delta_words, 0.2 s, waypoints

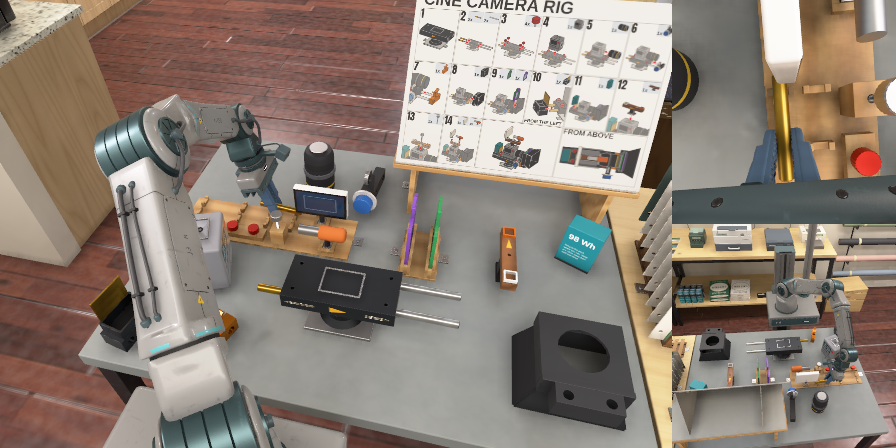R -159 760 825, 29 96 -6, -23 1 -97, 14. Base. Camera 795, -2 71 71, 100 2 0

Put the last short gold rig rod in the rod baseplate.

R left 22 up 11 away 4 tipleft 1 close 14 B500500500
